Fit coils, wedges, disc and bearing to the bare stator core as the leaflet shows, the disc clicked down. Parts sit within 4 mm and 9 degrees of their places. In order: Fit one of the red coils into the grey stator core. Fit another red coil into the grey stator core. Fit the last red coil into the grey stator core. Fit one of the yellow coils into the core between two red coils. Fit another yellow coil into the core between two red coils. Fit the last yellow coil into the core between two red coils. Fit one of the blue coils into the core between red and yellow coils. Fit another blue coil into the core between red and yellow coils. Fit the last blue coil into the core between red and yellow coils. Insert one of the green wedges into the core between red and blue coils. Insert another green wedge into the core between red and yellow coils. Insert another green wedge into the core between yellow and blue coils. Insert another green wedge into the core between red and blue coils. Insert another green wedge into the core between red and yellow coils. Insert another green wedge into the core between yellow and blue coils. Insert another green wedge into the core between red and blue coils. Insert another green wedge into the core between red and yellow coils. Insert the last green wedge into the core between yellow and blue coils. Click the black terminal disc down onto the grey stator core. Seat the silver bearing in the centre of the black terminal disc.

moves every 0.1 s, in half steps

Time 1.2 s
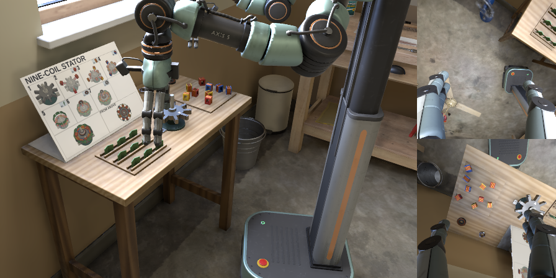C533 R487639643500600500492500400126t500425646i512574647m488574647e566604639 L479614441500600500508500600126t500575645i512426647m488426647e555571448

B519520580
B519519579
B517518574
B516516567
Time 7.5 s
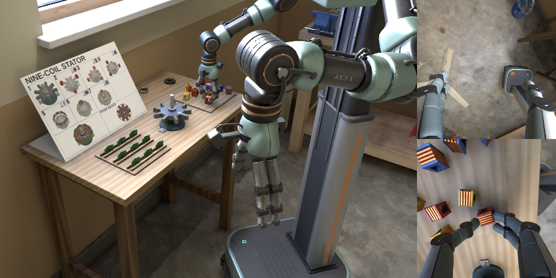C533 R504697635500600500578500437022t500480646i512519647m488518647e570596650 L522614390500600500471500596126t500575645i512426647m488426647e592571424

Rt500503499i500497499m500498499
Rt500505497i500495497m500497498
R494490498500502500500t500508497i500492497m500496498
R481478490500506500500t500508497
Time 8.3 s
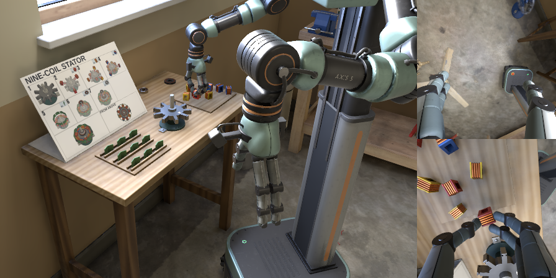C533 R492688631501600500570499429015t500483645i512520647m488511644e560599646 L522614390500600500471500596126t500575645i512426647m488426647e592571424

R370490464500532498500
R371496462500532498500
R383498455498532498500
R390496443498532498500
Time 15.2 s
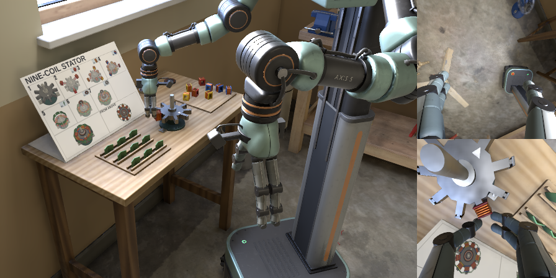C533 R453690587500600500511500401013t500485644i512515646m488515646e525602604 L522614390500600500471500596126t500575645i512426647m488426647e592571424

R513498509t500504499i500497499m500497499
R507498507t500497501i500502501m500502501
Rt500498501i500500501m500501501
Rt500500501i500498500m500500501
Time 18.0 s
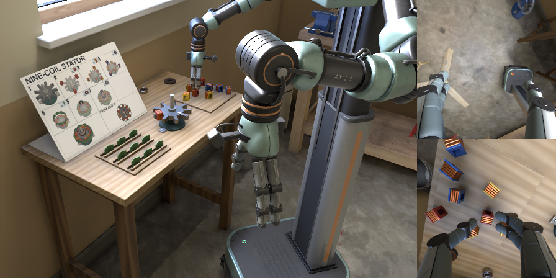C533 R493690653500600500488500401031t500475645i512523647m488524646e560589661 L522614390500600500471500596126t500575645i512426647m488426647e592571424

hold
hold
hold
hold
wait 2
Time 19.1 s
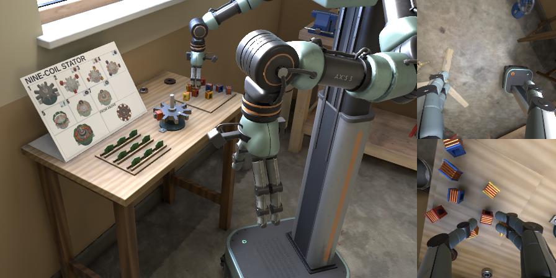C533 R493690653500600500489500401031t500475645i512523647m488524646e560589660 L522614390500600500471500596126t500575645i512426647m488426647e592571424

R502504500
R504514500
R504526498
R504534498t500504500i500495499m500496500
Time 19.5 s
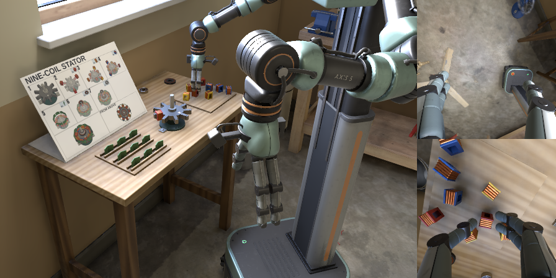C533 R493694653500600500489500401031t500475645i512523647m488524646e559591658 L522614390500600500471500596126t500575645i512426647m488426647e592571424

R504526498t500510500i500494499
R502514500t500505500i500494500m500496500
Rt500505500i500495500m500496500
R502500500t500499500i500496500m500501500
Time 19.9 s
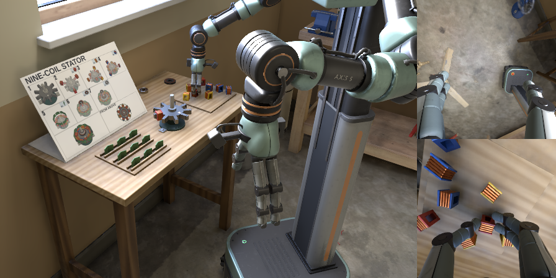C533 R493697653500600500489500401020t500481646i512517647m488520647e559593655 L522614390500600500471500596126t500575645i512426647m488426647e592571424

Rt500503499i500499499m500498499
R502498498t500507498i500498499m500496499
R503490492t500510496i500496498m500493498
R506480476500502500500t500509497
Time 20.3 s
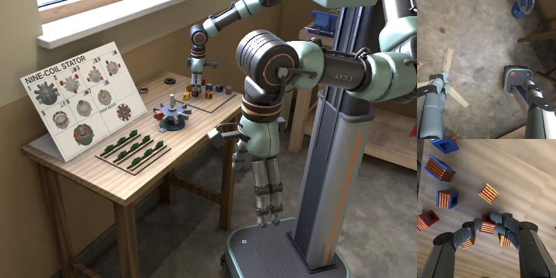C533 R494696651500600500488500401016t500484645i512514645m488521647e559593655 L522614390500600500471500596126t500575645i512426647m488426647e592571424

R510466445498504502500i500496499m500491498
R517460409498506502500m500490497
R521468383498506502500t500506498m500489497
R524486374498506502500
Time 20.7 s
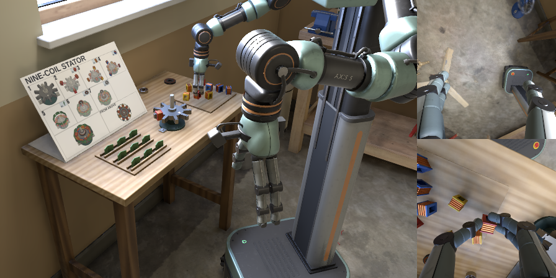C533 R497690632499600499485499401014t500485644i512511644m488522647e566595652 L522614390500600500471500596126t500575645i512426647m488426647e592571424

R523496367498506502500
R517498367498506504500
R511498366498508504500
R504500368498508502500
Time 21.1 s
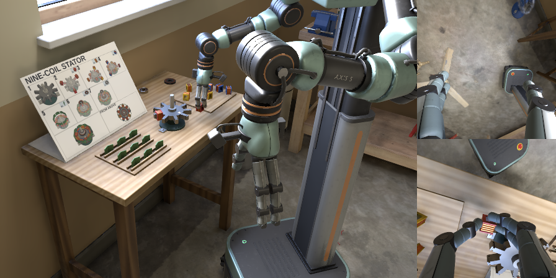C533 R500690604496600498480497402014t500485645i512511644m488521647e573605631 L522614390500600500471500596126t500575645i512426647m488426647e592571424

R494500377498506502500
R480498392498504502500
R470498421498504502500
R469500457
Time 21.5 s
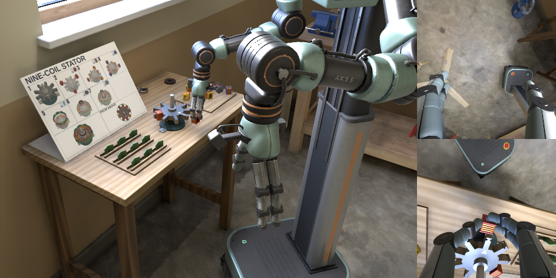C533 R495690584495600497476496403014t500485645i512511644m488521647e572609609 L522614390500600500471500596126t500575645i512426647m488426647e592571424

R477500488
R488498503
R495498508
R498498506
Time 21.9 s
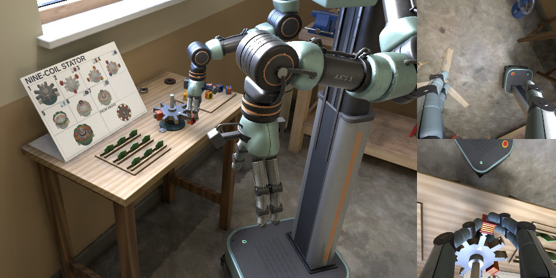C533 R492690583495600497476496403014t500485645i512511644m488521647e568609608 L522614390500600500471500596126t500575645i512426647m488426647e592571424

hold
hold
hold
hold
hold
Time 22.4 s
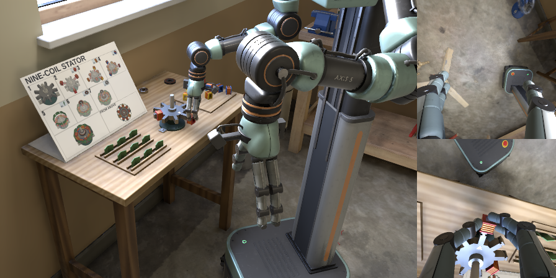C533 R492690583495600497476496403014t500485645i512511644m488521647e568609608 L522614390500600500471500596126t500575645i512426647m488426647e592571424

hold
Rm500488496
R502500504
hold
hold
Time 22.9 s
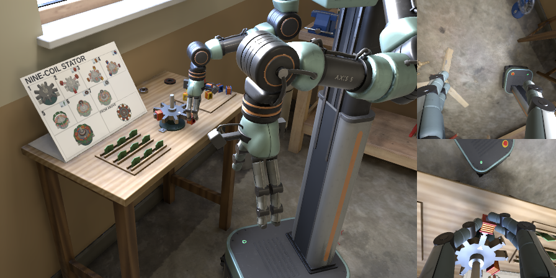C533 R492690584495600497476496403014t500485645i512511644m488521647e568609608 L522614390500600500471500596126t500575645i512426647m488426647e592571424

hold
R500498504
R500498506502500500500
R495498508502498502500
R493498507502498502500
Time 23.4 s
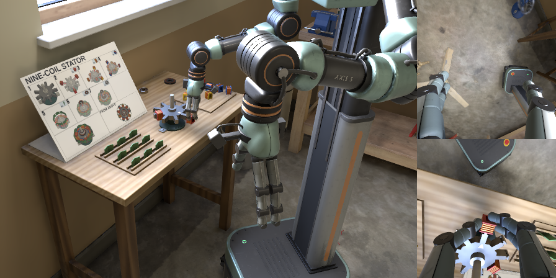C533 R491690585495600498477497403014t500485645i512511644m488521647e568609608 L522614390500600500471500596126t500575645i512426647m488426647e592571424

R491498507
R491500509
R491500509
R491500509
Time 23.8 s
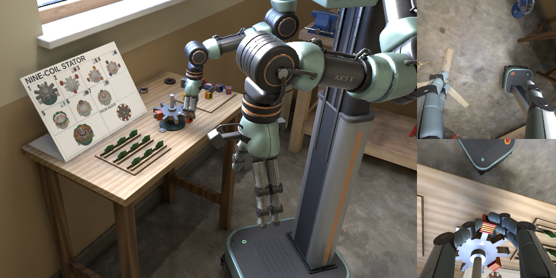C533 R489690586494600498477497403014t500485645i512511644m488521647e566609609 L522614390500600500471500596126t500575645i512426647m488426647e592571424

R491500509
R491500509
R493498507
R496498506
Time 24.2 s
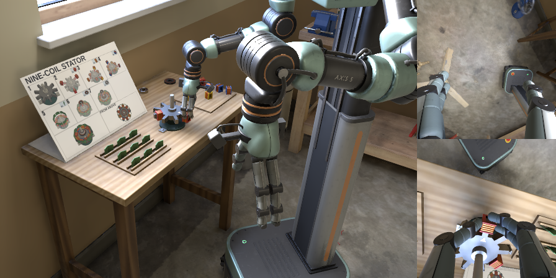C533 R487690587494600498477497403014t500485645i512511644m488521647e564610610 L522614390500600500471500596126t500575645i512426647m488426647e592571424

hold
R500500504t500505499
hold
hold
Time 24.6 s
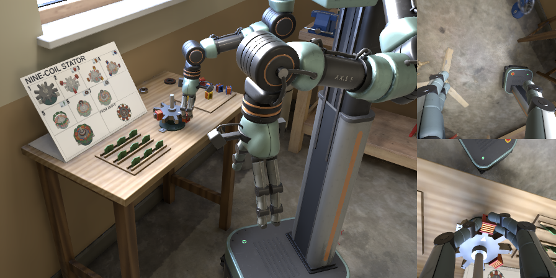C533 R487690587494600498477497403014t500484645i512511644m488521647e564610611 L522614390500600500471500596126t500575645i512426647m488426647e592571424

Rt500504499m500491497
Rt500502499m500497499
Rt500499500i500501500m500501500
Rt500498500i500502500m500502500
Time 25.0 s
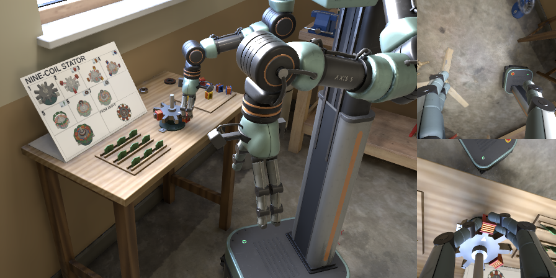C533 R487690587494600498477497403015t500484645i512511644m488522647e564610611 L522614390500600500471500596126t500575645i512426647m488426647e592571424

Rt500496500i500504500m500503500
Ri500504500
Rm500502500
Rt500497500i500505501m500499500
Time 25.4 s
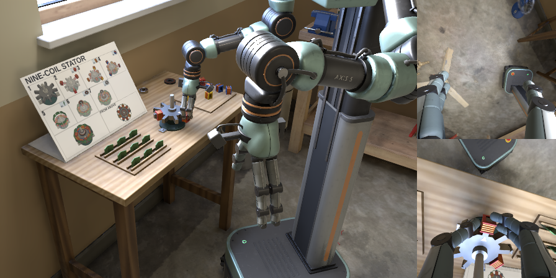C533 R487690587494600498477497403023t500480645i512515644m488525647e564610611 L522614390500600500471500596126t500575645i512426647m488426647e592571424

Ri500505502m500497500
R506498498i500505502
R512498495i500504501
R519498491m500498500
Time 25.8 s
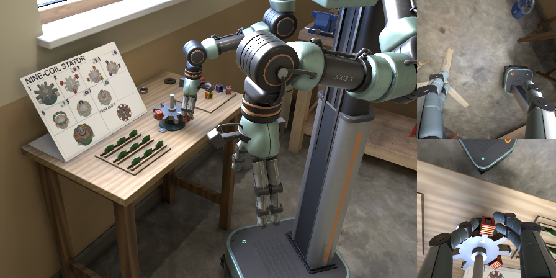C533 R488690586494600498477497403026t500478645i512520646m488523647e565610610 L522614390500600500471500596126t500575645i512426647m488426647e592571424

R521498490500498498500t500504500i500496500m500499499
R515500493502496494500i500496500
R504500496503494492500t500504500i500496500
R498500498503494492500t500501500i500499500m500499500
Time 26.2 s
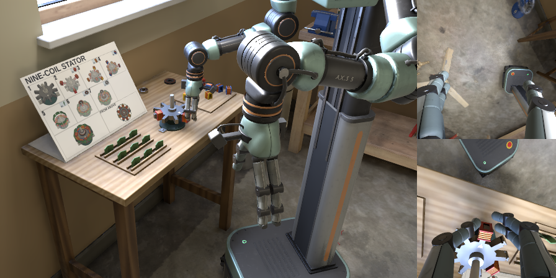C533 R491690585497600499480499402021t500482645i512517646m488522646e565610608 L522614390500600500471500596126t500575645i512426647m488426647e592571424

Rt500503499i500498500m500496500
R496500502500498498500t500502500
R496498506m500496500
R489498509m500496501
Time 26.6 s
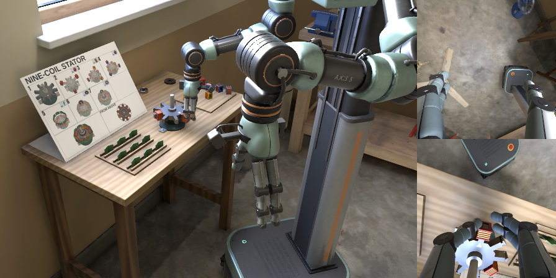C533 R490690585500600500482500402016t500484645i512515646m488518646e563610607 L522614390500600500471500596126t500575645i512426647m488426647e592571424

R485498513m500501500
R483498513t500503499i500497499m500499499
R489498509t500507497i500494498m500496498
R496500506t500509497i500493498m500494498
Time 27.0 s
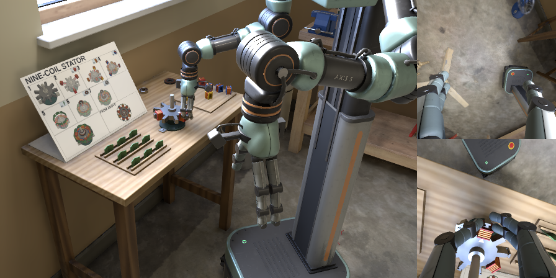C533 R487690587500600500481500402011t500487644i512512645m488517646e560610609 L522614390500600500471500596126t500575645i512426647m488426647e592571424

hold
hold
R498498502m500495499
R498498502500500500500t500500501i500501501m500497500
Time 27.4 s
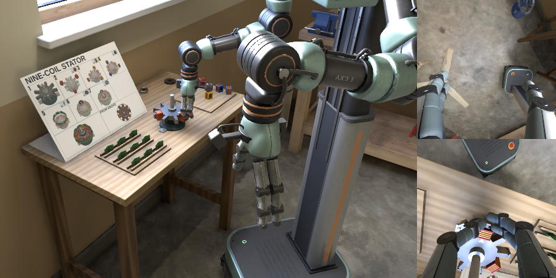C533 R487690587500600500482500402004t500491643i512508644m488515646e560610609 L522614390500600500471500596126t500575645i512426647m488426647e592571424

R500498500t500499501i500502501m500498500
R506496502t500498501m500499500
R517486517500506500500i500502501
R527474538500516500500t500497501i500504501
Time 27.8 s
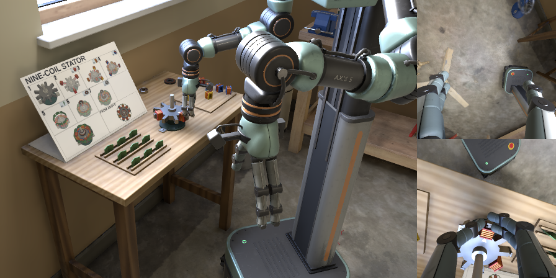C533 R489688588500600500479500402008t500489644i512510645m488518647e562610610 L522614390500600500471500596126t500575645i512426647m488426647e592571424

R538470573500530500500t500495501i500505501m500499500
R544474606500542500500t500492501i500507501m500501500
R536484627500550500500t500488501i500512501m500508501
R523494634500554500500
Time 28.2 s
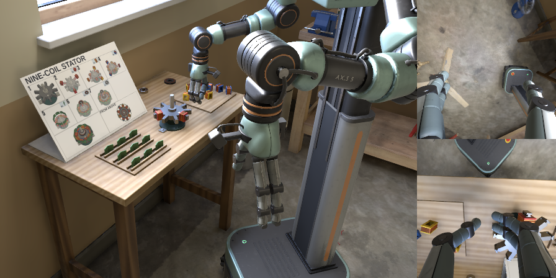C533 R496684610500600501450500413023t500480645i512519647m488519647e569605630 L522614390500600500471500596126t500575645i512426647m488426647e592571424

R511500635500554500500t500493500i500507500m500507500
R507500633500552500500
R505498633500552500500
R503498637500554500500
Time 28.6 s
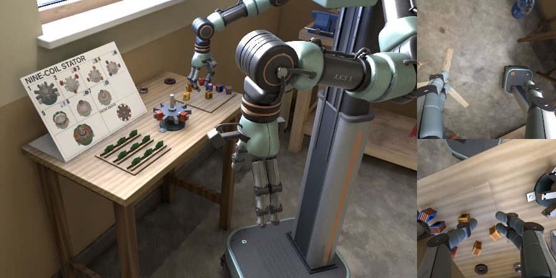C533 R498684638500600501421501438032t500475645i512524647m488524646e567592656 L522614390500600500471500596126t500575645i512426647m488426647e592571424

R501498639500554500500
R499500636500554500500
R497504634500552502500
R497510634500552502500
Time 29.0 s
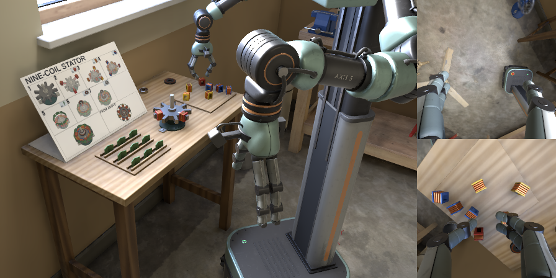C533 R497685666500600500404500472032t500475645i512524647m488524646e561578670 L522614390500600500471500596126t500575645i512426647m488426647e592571424

R501522618500546500500
R502530596500538500500
R505526563500526500500
R504514530502512502500
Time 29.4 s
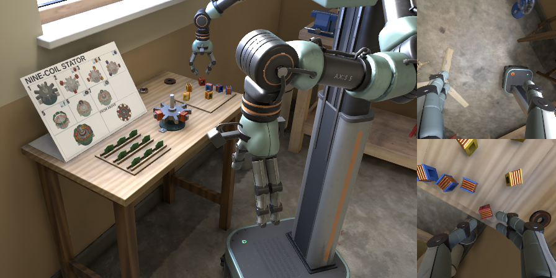C533 R497690683501600499400501495032t500475645i512524647m488524646e556579670 L522614390500600500471500596126t500575645i512426647m488426647e592571424

R504506506
hold
R502498500500500500500
hold
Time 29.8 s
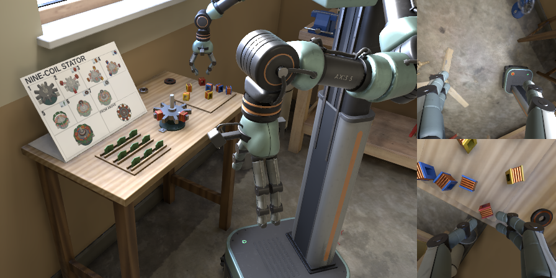C533 R498690684500600500400500497032t500475645i512524647m488524646e556579669 L522614390500600500471500596126t500575645i512426647m488426647e592571424

hold
R502500500
hold
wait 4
R500498498
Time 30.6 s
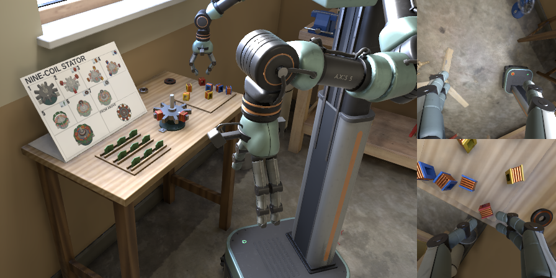C533 R498690684500600500400500497032t500475645i512524647m488524646e556579669 L522614390500600500471500596126t500575645i512426647m488426647e592571424

hold
hold
hold
R502506500
R502514500
